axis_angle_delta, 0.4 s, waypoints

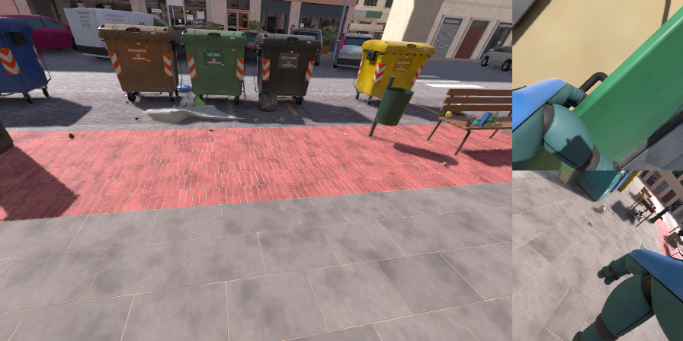R 527 -225 1266, 0 0 -100, 100 0 0, 96, tips 15 -12 123, 21 106 124, 4 106 125. L 205 887 1463, 0 1 -100, 0 -100 -1, 93, tips 15 8 124, 21 -101 125, 3 -101 125. Base. Camera 2356 -1191 1512, -17 -81 -56, -98 17 5

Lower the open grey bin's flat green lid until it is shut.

right position: 0.0 0.2 0.0
left position: 0.0 -0.6 -0.4; rotation: 0.61 0.30 0.73 0.2; gripper: 9.6; thumb: 0.0 0.2 0.0; index: 0.0 -0.2 0.0; middle: 0.2 -0.6 -0.1
base: 0.0 0.0 0.0
